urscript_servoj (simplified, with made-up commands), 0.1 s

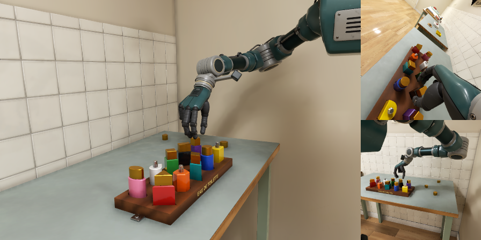R joints 62 38 -86 109 73 -49 -15, 428 42 130, 1 0 -100, 12 99 0, 41, tips 15 19 124, 24 75 126, 6 75 125, -10 40 66, -22 39 59. Torso joints 844. Base. Camera 84 750 316, 49 -85 -18, -87 -49 -3
servoj([1.0815, 0.6579, -1.4976, 1.9024, 1.2824, -0.8525, -0.2698])
rq_move(146)
set_thumb([0.015, 0.019, 0.124])
set_index([0.024, 0.075, 0.126])
set_middle([0.006, 0.075, 0.125])
set_ring([-0.010, 0.040, 0.066])
set_little([-0.022, 0.039, 0.059])
set_torso([0.844])
set_base([0.000, 0.000, 0.0000])

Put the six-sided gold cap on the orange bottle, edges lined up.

servoj([1.0840, 0.7768, -1.4762, 1.8819, 1.4971, -0.8751, -0.5854])
rq_move(147)
set_little([-0.021, 0.039, 0.059])
set_base([0.000, 0.000, 0.0001])
